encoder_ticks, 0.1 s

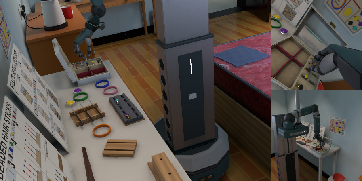R joints -90 69 110 -36 0, 49 486 87, 0 0 -100, 1 100 0, 7, tips 15 36 124, 24 57 125, 7 59 125. Torso joints 881. Base. Camera -1410 607 615, 86 -21 -47, -30 -94 -14
1029,2836,3299,1638,2051,7,15,36,124,24,57,125,7,59,125,881,0,0,2048

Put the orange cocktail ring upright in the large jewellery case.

1027,2836,3299,1638,2052,3,16,37,123,24,55,124,7,58,125,881,32,0,2048
